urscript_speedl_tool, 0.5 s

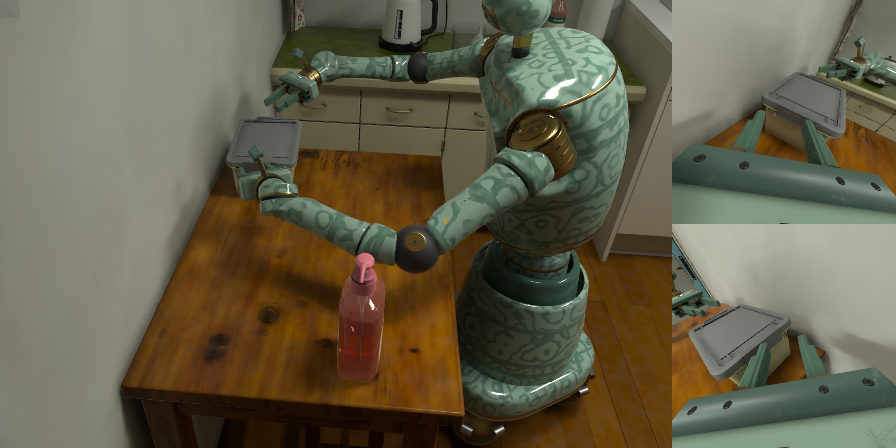R -161 736 1515, -69 25 -68, -70 0 71, 40. L -177 734 1168, -35 24 91, 93 -1 36, 52. Base. Camera 1618, 1 60 80, 100 -1 0

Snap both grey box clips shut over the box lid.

speedl(in_tool([0.096, 0.041, -0.068, 0.00, 0.00, 0.00]), a=5) # right
rq_move(70) # right
speedl(in_tool([0.094, -0.021, -0.080, 0.00, 0.00, 0.00]), a=5) # left
rq_move(69) # left
set_base([0.000, 0.000, 0.000])
